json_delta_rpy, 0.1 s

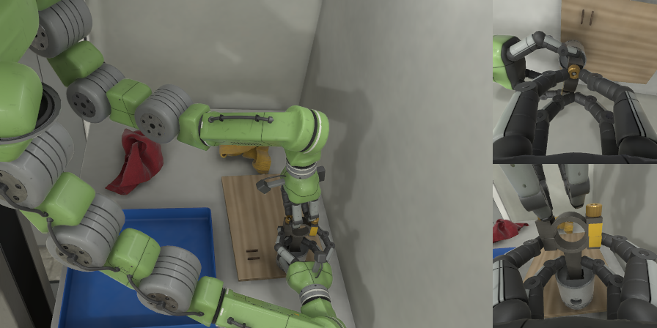R 587 -130 121, 6 99 -9, 100 -6 -4, 66, tips 17 -45 146, 18 38 145, -18 15 145, -18 -19 147. L 575 -118 187, 15 2 -99, -10 99 0, 10, tips 19 11 146, 18 -14 146, -18 -5 145, -18 5 145. Base. Camera 275 -760 1011, 18 69 -71, 98 -15 10

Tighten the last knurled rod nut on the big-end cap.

{"right": {"grip": 0.41}, "left": {"position": {"x": -0.1, "y": -1.6, "z": 0.0}, "rotation": {"roll": 0.2, "pitch": -0.1, "yaw": -2.6}, "grip": 0.00}}
